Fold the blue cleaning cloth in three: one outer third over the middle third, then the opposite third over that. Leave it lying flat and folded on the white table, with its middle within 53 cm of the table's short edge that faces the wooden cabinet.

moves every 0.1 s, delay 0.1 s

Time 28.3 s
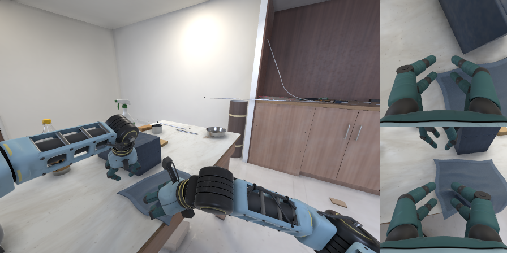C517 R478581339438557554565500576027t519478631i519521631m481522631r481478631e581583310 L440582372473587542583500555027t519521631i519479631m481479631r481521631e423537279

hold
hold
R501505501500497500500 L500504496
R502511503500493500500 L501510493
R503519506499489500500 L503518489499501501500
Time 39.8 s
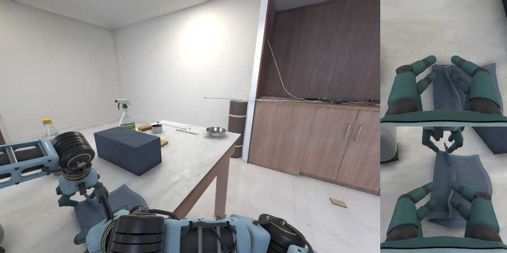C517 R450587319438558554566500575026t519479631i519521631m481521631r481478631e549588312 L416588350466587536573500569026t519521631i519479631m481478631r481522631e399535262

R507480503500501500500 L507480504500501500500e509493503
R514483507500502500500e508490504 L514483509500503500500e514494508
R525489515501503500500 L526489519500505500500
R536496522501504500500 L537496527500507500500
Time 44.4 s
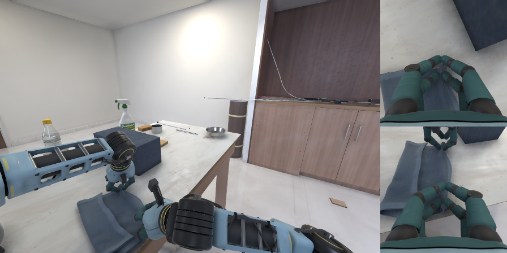C517 R471593335442557558570500571000t519498630i519508631m481507631r481490630e572594310 L437594370472587541582500557000t519502631i519491632m481486631r481504631e418540279

hold
Lm500535478
hold
L500500500
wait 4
L500500499
hold
hold
hold
Lt500478485i500535476m500534479r500467475
L500500500t500490492i500523486m500523488r500480486
Lt500509499i500501497m500504498r500503497
Lt500517500i500488499m500493500r500517499
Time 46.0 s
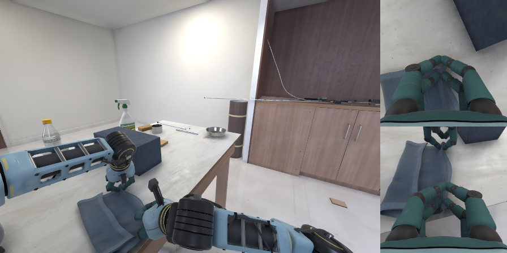C517 R471593334442557558570500571000t519499630i519508631m481507631r481490630e572593310 L437594370472587541582500557000t519502630i519492631m481487630r481504631e418540279

Lt500517501i500486501m500491501r500519500
Lt500513501m500488501r500518500
Lm500491502r500508501
Lt500503500m500493501r500502500
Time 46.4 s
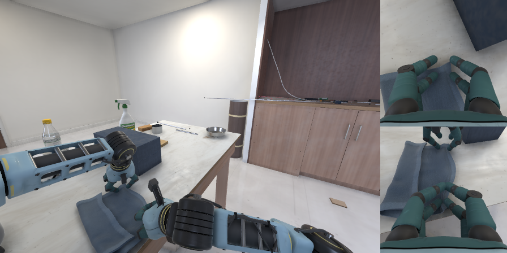C517 R471593334442557558570500571000t519499630i519508631m481507631r481490630e572593310 L437594370472587541582500557023t519520631i519480631m481480630r481522631e418540279

Li500499500m500495501r500499501
hold
Lr500499500
Lm500498501
L500498499m500499501
L500492498501500501500m500500501
L501487497502501501500
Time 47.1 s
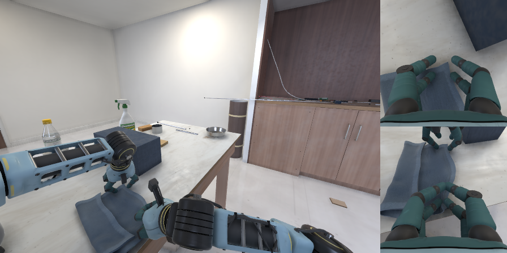C517 R471593334442557558570500571000t519499630i519508631m481507631r481490630e572593310 L437594370472587541582500557027t519521631i519479631m481476631r481521631e418540279

L501482497502501502500m500502500
L501480497502500501500m500503499
L501483497502500501500
L501488498
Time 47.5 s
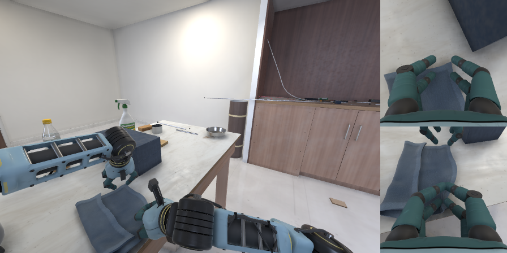C517 R471593334442557558570500571000t519499630i519508631m481507631r481490630e572593309 L437589369471585543583500556027t519521631i519479631m481476632r481521631e418538277

hold
hold
hold
L500506500499500500500
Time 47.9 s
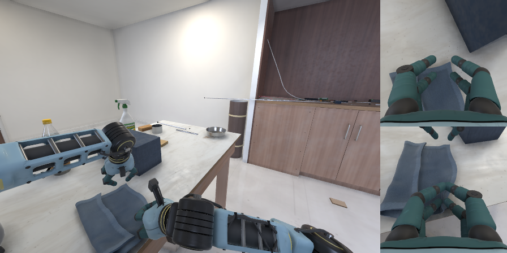C517 R471593334442557558570500571000t519499630i519508631m481507631r481490630e572593309 L437585369470585544583500556027t519521631i519479631m481478631r481521631e418537277

L499512502498500499500
L498518502497500499500
L498520502
L499517501499500499500
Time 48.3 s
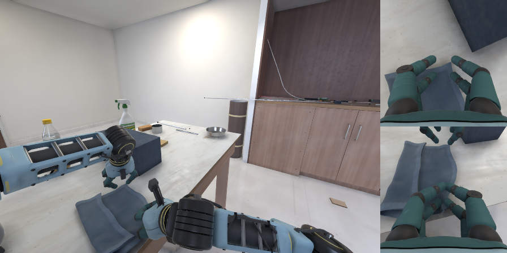C517 R471593334442557558570500571000t519499630i519508631m481507631r481490630e572593309 L437590369471586542583501556027t519521631i519479631m481478631r481521631e418538278

L500512500
L500506499
hold
hold
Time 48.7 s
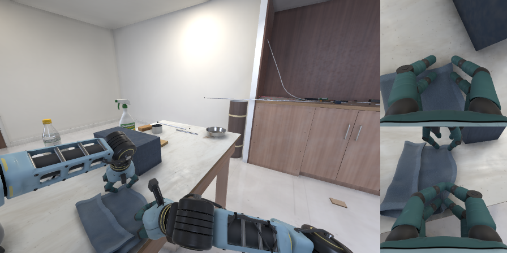C517 R471593334442557558570500571000t519499630i519508631m481507631r481490630e572593310 L437594370472586542583500556027t519521631i519479631m481478631r481521631e418540279

hold
Lt500495500i500505500m500505500r500496500
L500501500
Li500505500
Lt500495500i500505500m500504500r500496500
Lt500496500i500505500m500504500r500496500
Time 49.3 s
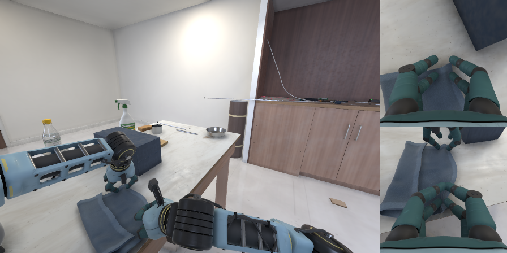C517 R471593335442557558570500571000t519499630i519508631m481507631r481490630e572593310 L437594370472586542583500556018t519517631i519483631m481482631r481518631e418540279

Lt500495500i500505500m500504500
Lt500495500i500505500m500504500r500496500
Lt500495500i500505500m500504500r500496500
Lt500495500i500505500m500504500
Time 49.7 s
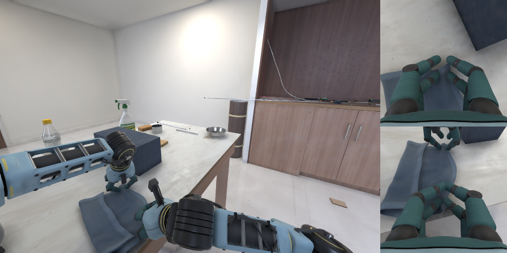C517 R471593335442557558570500571000t519499630i519508631m481507631r481490630e572593310 L437594370472586542583500556007t519512631i519488631m481486631r481514631e418540279

Lt500495500i500505500m500501501r500496501
Lt500495500i500505500m500498500
Lt500495500i500506500m500498500r500496500
L499502500t500495500i500506500r500494500
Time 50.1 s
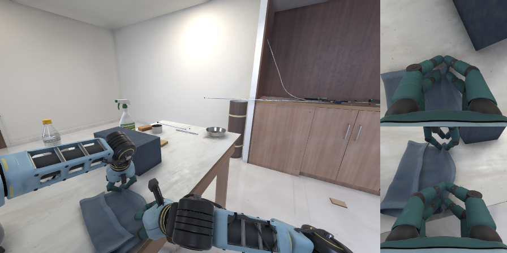C517 R471593335442557558570500571000t519499630i519508631m481507631r481490630e572593310 L437594370472586542583500556000t519506631i519493632m481488631r481511631e418540279

Lt500494500i500507499r500494500
Lr500494500
Lr500494500
L499503500t500495498r500493499
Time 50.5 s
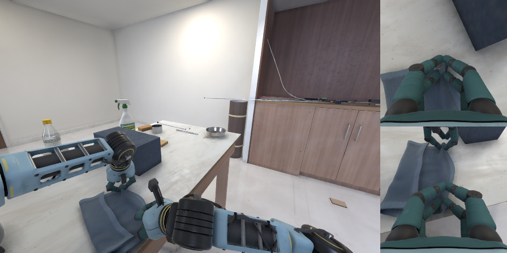C517 R471593335442557558570500571000t519499630i519508631m481507631r481490630e572593310 L437594370472586542583500556000t519505633i519492634m481486631r481507632e418540279

Lt500493496i500511495m500503499r500495497
Lt500485492i500522488m500516494r500484491
Lt500478487i500534478m500528486r500473482
Lt500473482i500541469m500535478r500466474
L499502499t500473482i500541469
R500498499 L498499499
R499494498 L497495498499500500500m500534478r500466474
R496486494500499500500 L495488496
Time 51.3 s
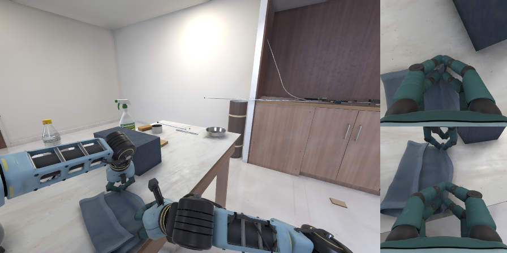C517 R471593334442557558570500571000t519499630i519508631m481507631r481490630e572593310 L436594370472587541583500556000t519502632i519493633m481487630r481504631e418541279

R493479490r500535476 L492480493500499500500
R489476486 L488477488
R485478482500499500500 L484477484500498500500
R482481480 L481482481
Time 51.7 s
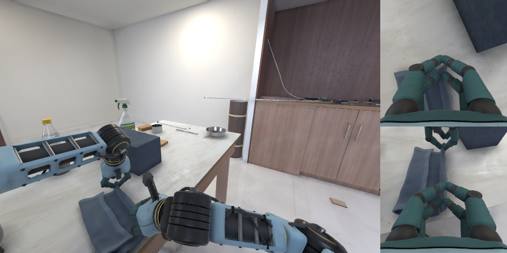C517 R468586331441557557570500572000t519499630i519508631m481507631r481490630e568591311 L433587367472587541582500557000t519502632i519493633m481487630r481504631e416538276

R480486478500499500500 L479486480500498500500
R479492477e474491504 L478492479500498500500
R479498477500499500500 L478498478500498500500
R482505480 L481504481500498500500
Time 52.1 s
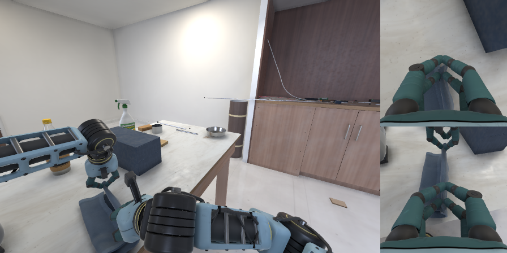C517 R462582325441557556569500572000t519499630i519508631m481507631r481490630e559588313 L428583361471587541581500558000t519502632i519493633m481487630r481504631e409535271

R486510483500498500500 L485509484500498501500
R491512489 L490511489
R495510492500499500500 L494510493
R498506496 L497507497499499500500
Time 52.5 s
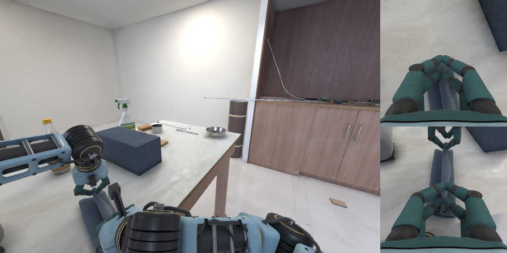C517 R456585319440557556568500574000t519499630i519508631m481507631r481490630e553588313 L422586355470586540580500560000t519502632i519493633m481487630r481504631e403535266

hold
hold
L500499499
hold
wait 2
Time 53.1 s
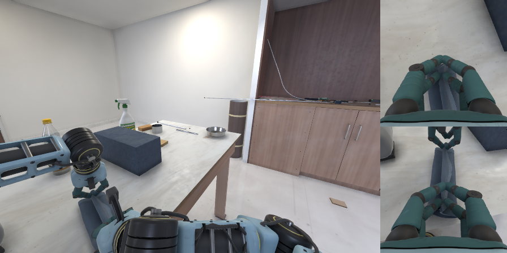C517 R456586318440557555568500574000t519499630i519508631m481507631r481490630e552589312 L421587355470587539580501560000t519502632i519493633m481487630r481504631e402536266

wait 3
Rt500518488i500469479m500468478r500531480 Lt500477485i500538472m500532481r500469477
Rt500495499i500493495m500492494r500508495 Lt500491493i500521486m500519491r500484489
Rt500469503i500527502m500528501r500475502 Lt500510498i500497496m500500499r500507498
Rt500456502i500538502m500542500r500460501 Lt500514499i500485498m500492501r500517500
Ri500542502m500547499r500457500 Lt500516500m500490501r500518500
Rt500475498i500527499m500528498r500473498 Lt500512501m500489501r500516500
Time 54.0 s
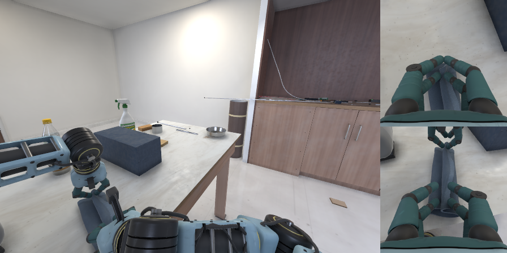C517 R456586318440557555568500574032t519475633i519523632m481523632r481475632e553589312 L421587355470587539580501561002t519510630i519491630m481487630r481510630e402536266

Rm500512498r500489498 Lm500495500r500506500
Rt500495499m500502500 Lm500499500r500501500
Lr500498501
Rm500499500
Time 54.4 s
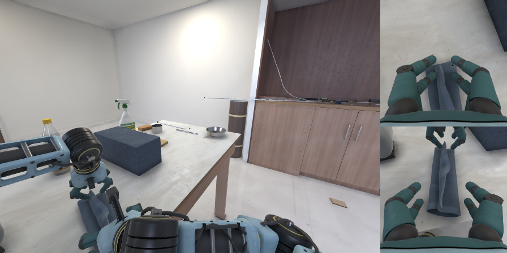C517 R456586318440558555568500574082t519450631i519549632m481551631r481449631e553589312 L421587355470587539580501560026t519521631i519479631m481478631r481523630e402536266

R501498499 L501498499
R501495499 L501495499
R501490499 L501489499
R500483499 L501482499
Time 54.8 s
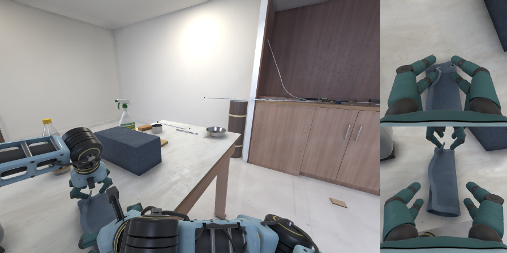C517 R456586318440558555568500574083t519450631i519550631m481550631r481449631e552589312 L421587355470587539580501560027t519521631i519478631m481478631r481522631e402535265

R499479500500497500500 L500478498
R498480502500492500500 L499476496500501500500
R497486504500484499500 L497478494501502500500
R495493506500477499500e519500501 L495480491501503500500
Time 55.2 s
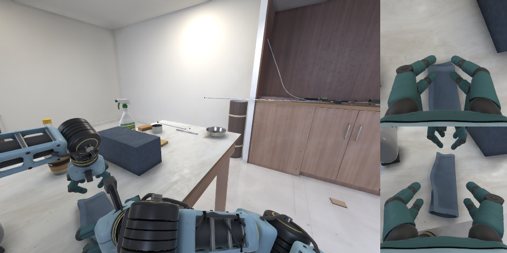C517 R456580318438558553565500576083t519450631i519550631m481550631r481449631e551586313 L421580355470587539580501560027t519521631i519478631m481479631r481522631e403534265

R494498508500472499500r500501500 L493482489500504500500
R493500508500469499500 L492483488500504500500
R492500509499468499500 L492483487500504500500
R491500509499468499500 L492483487500504500500
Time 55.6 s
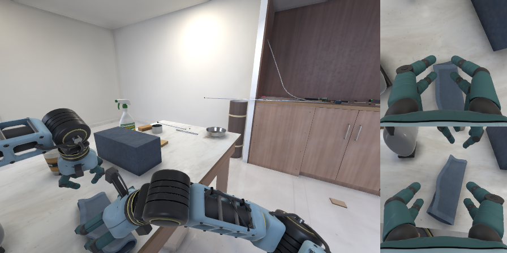C517 R453579320426559532539499592084t519450631i519550631m481550631r481450631e557587313 L418574351472587541582500557027t519521631i519478631m481479631r481522631e400532261

R491500509499468500500 L492483487500504500500
R491500509500468500500 L492484488500504500500
R491500509500468500500 L492484488500504500500
R491500508500468499500 L493484488500504500500e495496488
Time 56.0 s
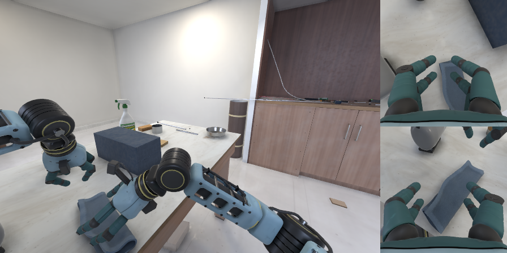C517 R449579323421561502502500600084t519450631i519550631m481550631r481450631e557587313 L416568347474587543585500553027t519521631i519478631m481479631r481522631e396531256

R492500507500471499500 L494485489500503500500
R494499505500477500500 L495488491500503501500
R496499502500485500500 L497492493
R498500500500492500500 L499495496
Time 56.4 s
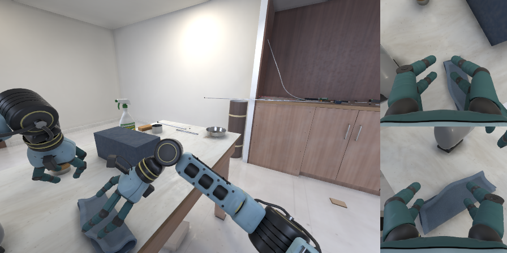C517 R447579325426562474468500595084t519450631i519550631m481550631r481450631e548583313 L413563344476586544587500549027t519521631i519478631m481479631r481522631e395530251

R500500500 L500497498500500500500
hold
hold
L501500499
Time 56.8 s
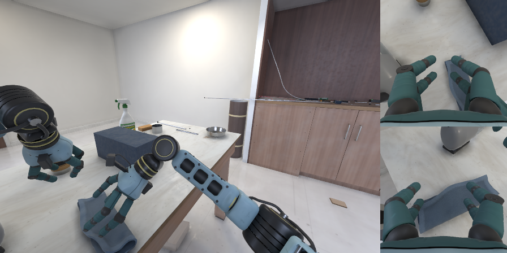C517 R446579326428562469461501592084t519450631i519550631m481550631r481450631e546582313 L413562343476586544588500548027t519521631i519478631m481479631r481522631e394530251

R501502499
R500508500501499500500
R499515501
R498521502500498501500
R498523501500498501500
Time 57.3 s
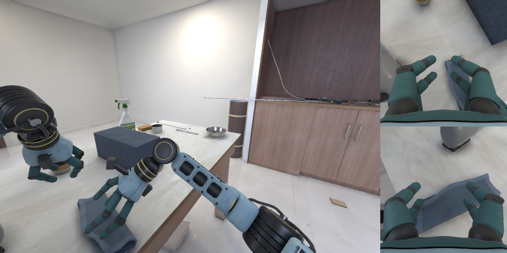C517 R446582326428562469460500592084t519450631i519550631m481550631r481450631e546583313 L413562343476586544588500548027t519521631i519478631m481479631r481522631e394530251

R500522501
R501518500
R501513500
R501509499
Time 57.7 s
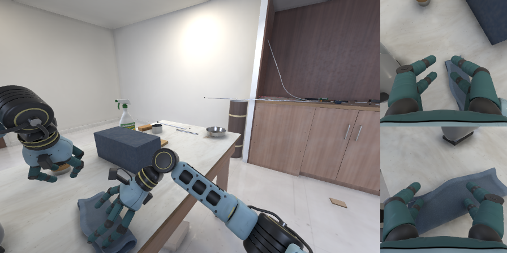C517 R445590327428561468459500591084t519450631i519550631m481550631r481450631e546587312 L413562343476586544588500548027t519521631i519478631m481479631r481522631e394530251

hold
hold
hold
R502501500500503500500
R504501501500506500500
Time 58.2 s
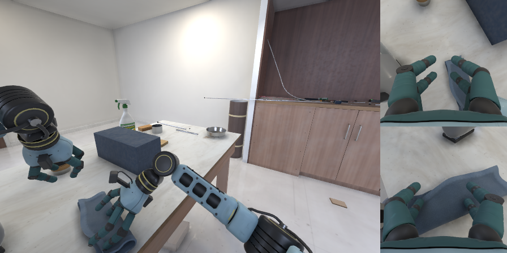C517 R445591327428561468459500591084t519450631i519550631m481550631r481450631e546589312 L413562343476586544588500548027t519521631i519478631m481479631r481522631e394530251

R508501502500512500500m500500501r500500501
R511501503500517499500
R513501504500521500500e527506500
R514501505500523500500
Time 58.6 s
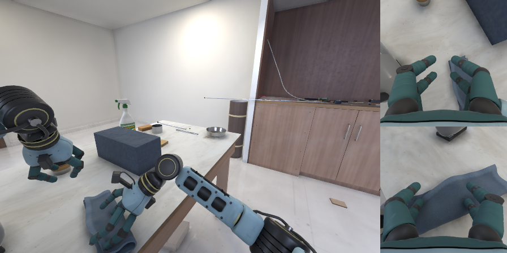C517 R447591328425561477470500595084t519450631i519550631m481550631r481450631e551591312 L413562343476586544588500548027t519521631i519478631m481479631r481522631e394530251

R514501505500523500500
R514501505500524500500
R514501505500524500500r500501500
R514501506500524500500
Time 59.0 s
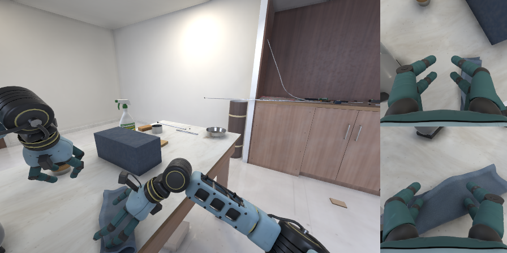C517 R451592330421562498497500600084t519450631i519550631m481550632r481449631e560592311 L413563343476586544588500548027t519521631i519478631m481479631r481522631e394530251

R515501511500524500500m500500499
R516501517500524500500r500502500
R517501526500524500500
R518501533500524500500
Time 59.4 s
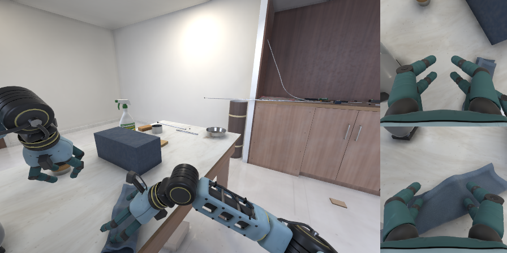C517 R456592334424561520525500597084t519450631i519550631m481549631r481449631e565593311 L413563343476586544588500548027t519521631i519478631m481479631r481522631e394530251

R519501538501524501500m500502500r500502500
R519501541501525501500r500502500
R519501541501525501500
R519501542501525500500m500502500r500502500
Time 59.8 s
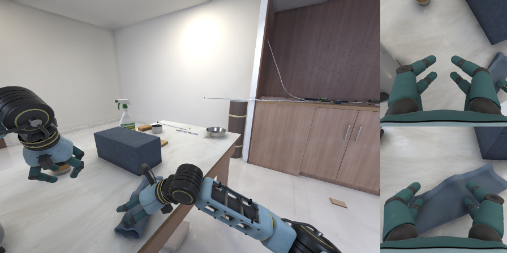C517 R462592347432561540551500586084t519450631i519550631m481549631r481449631e566593311 L413563343476586544588500548027t519521631i519478631m481479631r481522631e394530251

R521501543501522500500r500502500e500496502
R523501545501520501500e501493503
R527501548502515501500e506494502
R530501549502510501500
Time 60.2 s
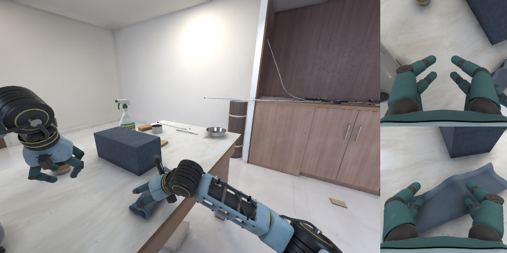C517 R468592360443560555569500572084t519450631i519550631m481550631r481450631e566591312 L413563343476586544588500548027t519521631i519478631m481479631r481522631e394530251

R533501551
R535501552501503500500
R536501553501503501500
R536501553
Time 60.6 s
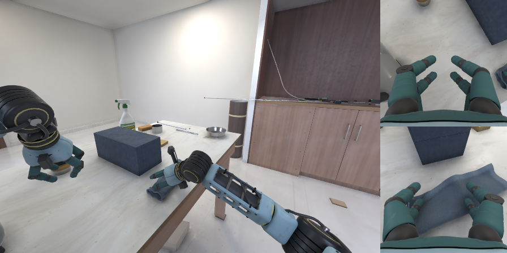C517 R479591379449559562577500564084t519450631i519550631m481550631r481450631e569589312 L413562343476586544588500548027t519521631i519478631m481479631r481522631e394530251

R537501553502502501500
R536501553r500501501
R536501553502502501500m500502500
R536501553
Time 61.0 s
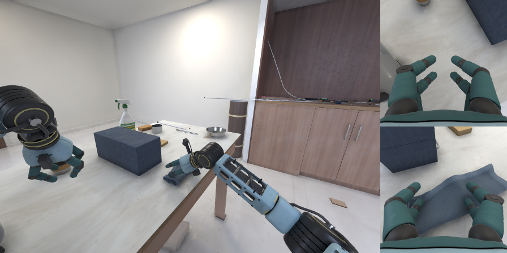C517 R490591398449558564578500562084t519450631i519550631m481550631r481450631e570587312 L413562343476586544588500548027t519521631i519478631m481479631r481522631e394530251

R535501552
R533500549501502500500
R528500541
R522498531502502500500m500501500r500502500
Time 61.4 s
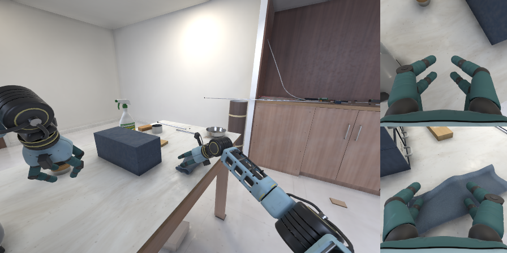C517 R502591416449557565579500562084t519450631i519550631m481551631r481450631e564580315 L413562343476586544588500548027t519521631i519478631m481479631r481522631e394530251

R515493518
R510486507
R507477497
R509470489501502501500m500499500r500499500
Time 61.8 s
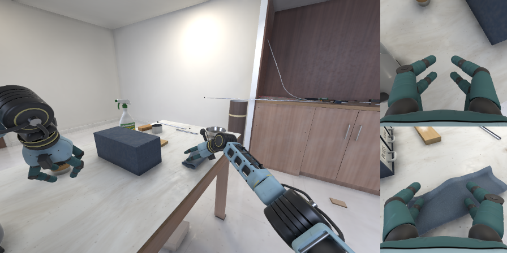C517 R508589424450556566580500561084t519450631i519550631m481551631r481451631e558573316 L413562343476586544588500548027t519521631i519478631m481479631r481522631e394530250

R515467479501503501500r500499500e533506496
R522469470502504501500e546511493
R529473460502505502500e556515487
R533476453503506502500
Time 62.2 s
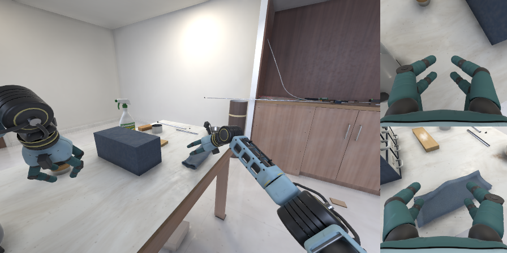C517 R512579418452555568582499558084t519450631i519550631m481551631r481451631e568575315 L413562343476586544588500548027t519521631i519478631m481479631r481522631e394530250

R535477451503507502500
R533478453502506502500
R526482462501505502500
R519488473501503501500
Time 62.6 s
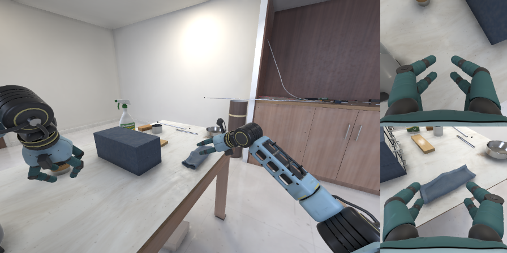C517 R524571403456551574586499551084t519450631i519550631m481550631r481450631e588580308 L412562343476586544588500548027t519521631i519478631m481479631r481522631e394530251

R511493485
R504497493500501500500
R501498497
hold
